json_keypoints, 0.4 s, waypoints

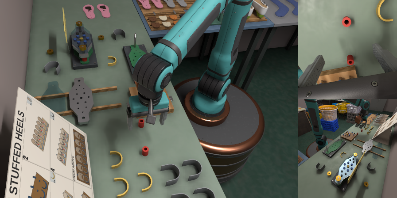R 512 375 865, 1 -3 -100, 100 6 0, 97. Camera 650 865 1512, -19 -67 -72, -98 20 7
{"arm": {"points": [511.6, 378.6, 984.9, 453.9, 370.8, 864.8, 570.6, 378.2, 865.2]}}

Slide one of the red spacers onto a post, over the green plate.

{"arm": {"points": [520.2, 424.5, 957.5, 461.5, 419.9, 837.7, 578.2, 427.3, 837.3]}}
